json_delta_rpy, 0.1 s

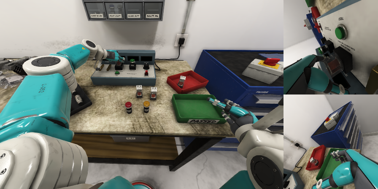R 358 -8 1046, 56 82 -14, 73 -56 -39, 63, tips 10 -8 81, 14 69 82, 3 70 83, -8 70 80, -19 69 68. L 437 473 997, 66 48 -58, -57 82 2, 63, tips 10 6 82, 15 -68 83, 4 -68 83, -6 -26 43, -14 -26 39. Camera 109 52 1226, 58 44 -69, 60 -80 0

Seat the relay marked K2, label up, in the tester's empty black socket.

{"left": {"position": {"x": -0.7, "y": 0.3, "z": -4.2}, "ring": {"ring_x": -1.0, "ring_y": 0.1, "ring_z": 0.3}}}
